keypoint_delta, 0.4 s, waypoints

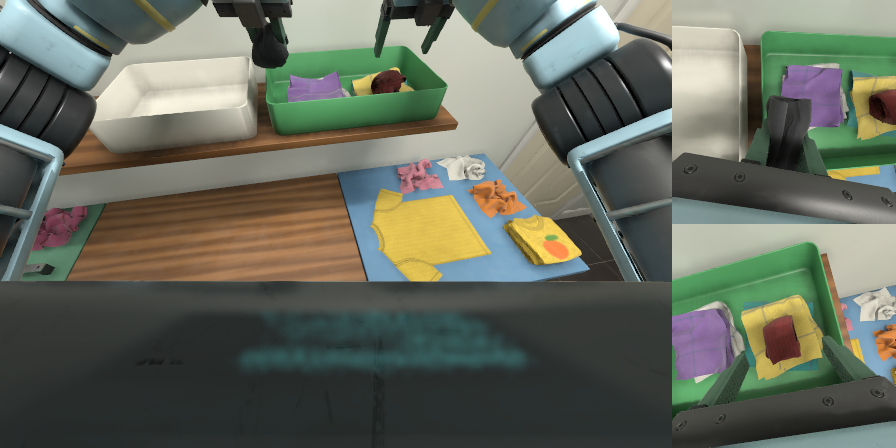R 138 164 570, -8 90 44, 98 0 18, 94. L -118 146 505, 3 87 49, 100 -1 -5, 29. Base. Head 0 54. Camera 1434, 0 81 58, 100 0 0

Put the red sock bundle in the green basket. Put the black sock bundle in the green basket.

R550476415495481530495481530 L572541564481512482490512471 B500500500 E500500
